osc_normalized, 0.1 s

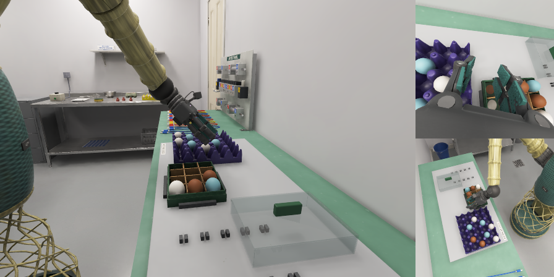R 792 -184 139, 62 -37 -70, -49 -87 2, 50. Base. Camera 521 -870 355, 35 89 -30, 93 -36 0

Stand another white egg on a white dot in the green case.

[0.042, 0.130, -0.015, 0.009, 0.000, 0.108, 0.11, 0.000, 0.000, 0.000]
